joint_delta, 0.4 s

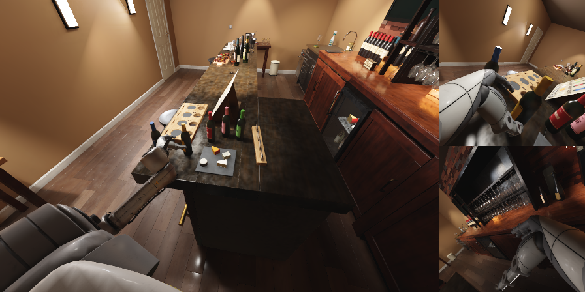R joints 17 56 -4 124 17 -68 122, 670 -432 351, 80 44 -40, 48 -88 1, 104, tips 9 -10 133, 25 112 135, 6 113 135, -11 113 131. L joints -7 35 0 115 -12 -57 122, 574 525 109, 83 -15 -53, -19 -98 -1, 72, tips 11 -7 134, 26 -95 135, 6 -95 135, -11 -44 71. Torso joints 931. Base. Head 29 41. Camera 127 41 637, 66 37 -66, 49 -87 0

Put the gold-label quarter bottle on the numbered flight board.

R499501501503501497501500t500500500i500500500m500500500r500500500 L556486481447488500497486t501494500i500507500m500507500r499500500 B500500500
